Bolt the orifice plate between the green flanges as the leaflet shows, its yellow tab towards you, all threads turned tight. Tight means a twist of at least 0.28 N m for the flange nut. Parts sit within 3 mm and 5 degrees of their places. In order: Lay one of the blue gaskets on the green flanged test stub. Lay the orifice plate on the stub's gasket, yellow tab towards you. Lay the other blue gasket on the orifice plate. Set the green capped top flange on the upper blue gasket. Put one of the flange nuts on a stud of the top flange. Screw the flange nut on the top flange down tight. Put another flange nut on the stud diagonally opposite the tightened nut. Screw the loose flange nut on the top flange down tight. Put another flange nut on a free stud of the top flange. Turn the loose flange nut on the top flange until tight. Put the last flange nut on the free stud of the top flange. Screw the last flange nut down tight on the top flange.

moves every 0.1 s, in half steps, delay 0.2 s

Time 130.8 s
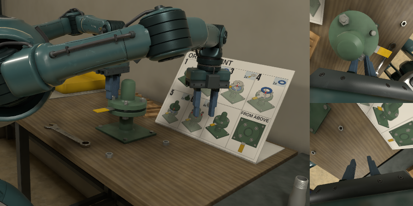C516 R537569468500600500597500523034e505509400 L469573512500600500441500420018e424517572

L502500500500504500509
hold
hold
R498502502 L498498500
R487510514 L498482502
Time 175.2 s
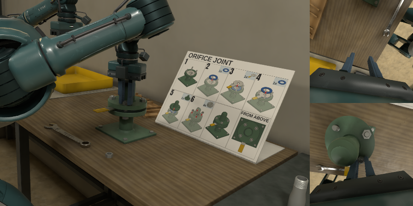C516 R480573499500600500592500462018e497501427 L422549551500600500439500421040e362528581

R500500500500506498508
hold
R500500500
R500496500
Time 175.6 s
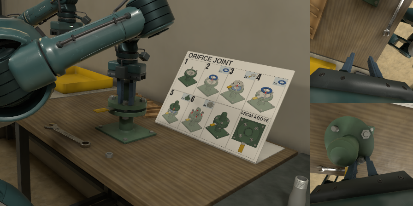C516 R480573499501600500592500460026e497501427 L422549551500600500439500421040e362528581

R500480498
R498466491500498500500
R495476474
R492496453500498500507e507486457
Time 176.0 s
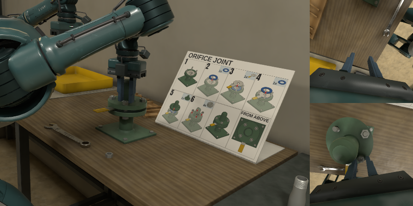C516 R480569498501600500592499460026e496499426 L422549551500600500439500421040e362528581

R490520432500496502500e512492443
R489540420500494502500
R487552417500492500500
R487558419500492500500
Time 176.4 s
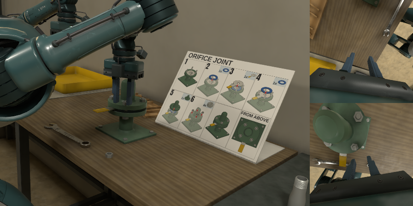C516 R478573484500600500593500463033e499498414 L422549551500600500439500421040e362528581

R489564426498494500500
R492568435498494500500
R494564454
R496552472500498500500
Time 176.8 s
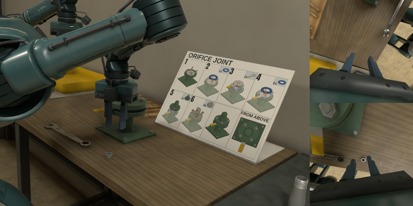C516 R475587468501600500595499468033e502503403 L422549551500600500439500421040e362528581

R498530489
R498514498
R500504500
hold
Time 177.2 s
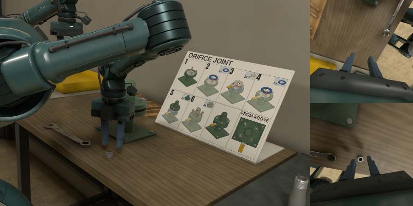C516 R474594464500600500595500469033e504507402 L422549551500600500439500421040e362528581

hold
R498508500500502500500
R496520499500504500500
R494528499500504502500e500508518
R496528501500504502500e502508517
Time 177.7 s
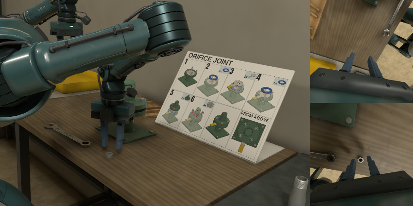C516 R474596464500600500595500467033e504508403 L422549551500600500439500421040e362528581

R498522502e504512511
R500514500
R500506500
R500502500
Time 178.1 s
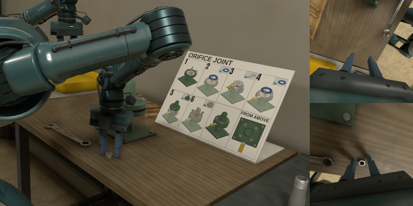C516 R473601464500600500594500466033e505510406 L422549551500600500439500421040e362528581

hold
hold
R500500500500500500478
hold
hold
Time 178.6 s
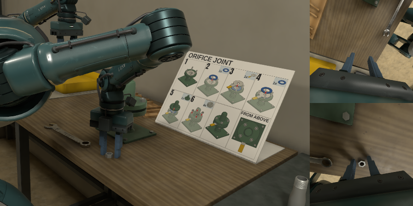C516 R473602464499600500594501466031e505510406 L422549551500600500439500421040e362528581

hold
hold
hold
R500494500
R498470502500496500500
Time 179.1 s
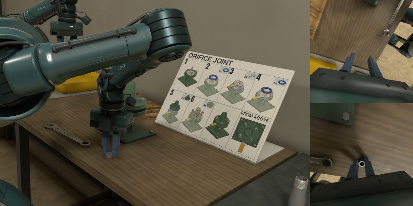C516 R473602464499600500594500466018e505510406 L422549551500600500439500421040e362528581

R495442505500490500500
R488418516500480500500
R482406527500472500500
R477408540498468500500
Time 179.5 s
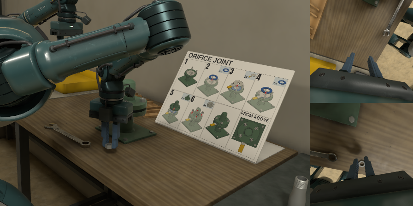C516 R472590466500600500597500474018e503504404 L422549551500600500439500421040e362528581

R475414550498466502500
R477422558500464502500e480470543
R480430563500464500500
R483438568500462500500
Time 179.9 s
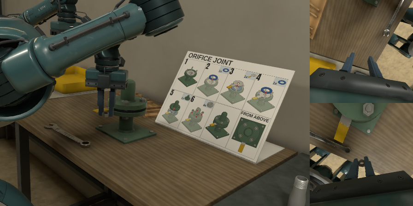C516 R468571476500600500600500500018e499497410 L422549551500600500439500421040e362528581

R489444571500462500500
R496448575500464500500
R501452578500464500500
R511460582500464500500
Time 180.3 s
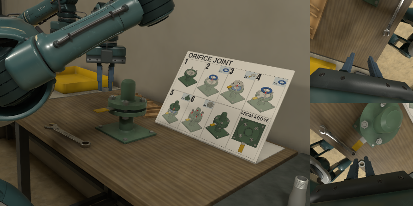C516 R465557492500600499596500528018e495495424 L422549551500600500439500421040e362528581

R520466586500464500500
R532476589502464500500
R542492589502464500500
R549518578500468500500
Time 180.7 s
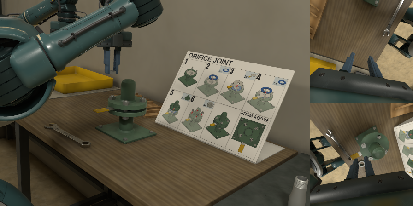C516 R469550511499600499585501553018e489498439 L422549551500600500439500421040e362528581

R548542564500472498500
R534554540502478498500
R520556519502486498500
R511538506500494498500
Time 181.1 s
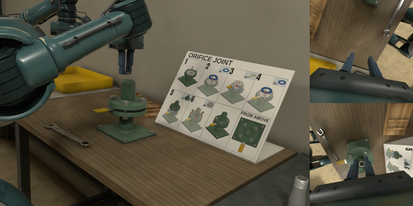C516 R478557525499600499571501570018e485506450 L422549551500600500439500421040e362528581

R503518503
R500506500
R500504498
hold
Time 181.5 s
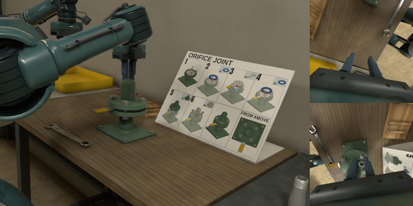C516 R479563526500600499569501572018e486509451 L422549551500600500439500421040e362528581

hold
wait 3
R497514503
R497526505
R497530503
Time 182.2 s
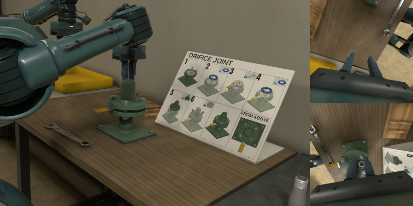C516 R480563526500600499569500572018e486510451 L422549551500600500439500421040e362528581

R500524502
R500518498
R503514497
R503510497e501496496
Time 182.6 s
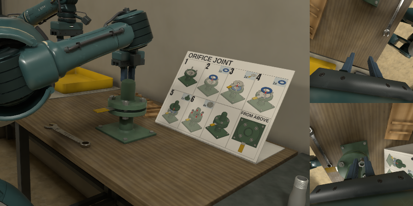C516 R479569526500600499569501572018e487512452 L422549551500600500439500421040e362528581

R503508497
R500508500
R500508502
R500506502
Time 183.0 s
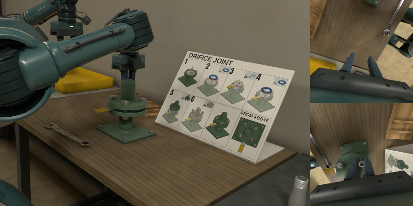C516 R479571526500600499569501572018e487512451 L422549551500600500439500421040e362528581

hold
hold
R502504502502542500500
R505504505502584500500
R505504505502598500500
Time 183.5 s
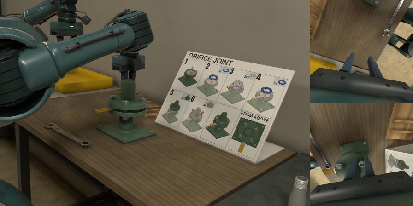C516 R479572526500600499572501569018e487512451 L422549551500600500439500421040e362528581

R507504504502600498500
R508504502502602498500
R508504502502602498500
R508504500502600498500
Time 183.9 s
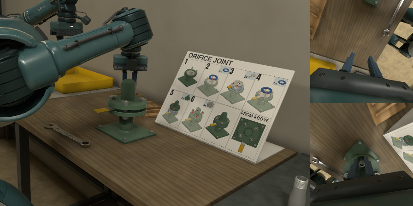C516 R481572526499600499600501502018e486510452 L422549551500600500439500421040e362528581

R509502498502598498500
R507502497502600498500
R507502497500586498510
R502502500500508498509e496492501
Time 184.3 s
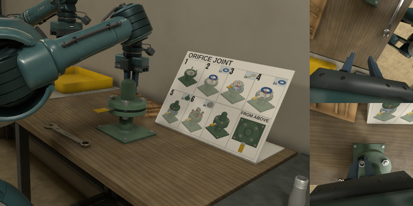C516 R482572526499600500574501433018e486507451 L422549551500600500439500421040e362528581

R497500503500426498500
R494498501498390500500
R494498501498384500500
R494498501498384500500
